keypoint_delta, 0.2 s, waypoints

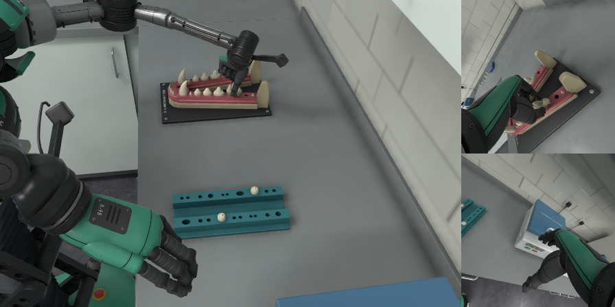R -100 477 275, 0 100 0, 100 0 -4, 96, tips 15 -12 123, 21 106 124, 4 106 125, -13 107 122, -28 104 102. L 28 725 981, -18 98 -1, 0 -1 -100, 4, tips 15 -33 124, 16 -60 126, 7 -44 66, -10 -41 59, -22 -41 54. Camera 800, 2 71 70, 100 -3 0

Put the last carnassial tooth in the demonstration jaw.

R500500500500500500500500500 L500507500500501505500501496t501494498i501506498m500500500r500500500l501500500
